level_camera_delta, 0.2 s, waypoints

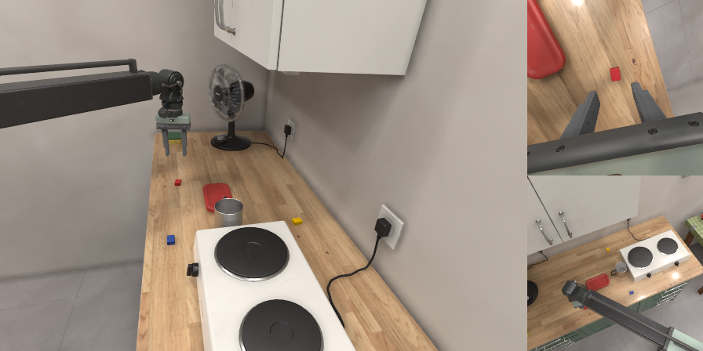R -287 473 1010, 1 100 1, -99 1 -12, 49. Camera 610, 4 48 88, 100 -8 0

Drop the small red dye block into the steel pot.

R500505500500500500500
